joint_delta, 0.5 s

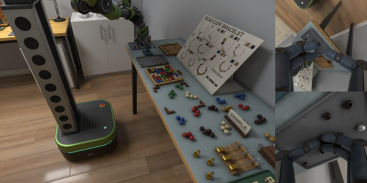R joints -44 29 47 -38 -63 -95, 534 146 806, 0 9 -100, -91 42 4, 2, tips 0 -11 129, 12 10 131, -12 7 130. L joints 29 3 109 12 -88 -155, 473 343 961, 0 -50 -87, 71 61 -35, 13, tips 0 15 130, 12 -15 131, -12 -14 131. Torso joints 716. Base. Camera 190 -990 1308, 20 75 -63, 97 -26 0

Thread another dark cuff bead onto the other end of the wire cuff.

R500497512503492494498t500502499i500497499m500500500 L500500500500500500499t500500500i500500500m500500500 B500500500
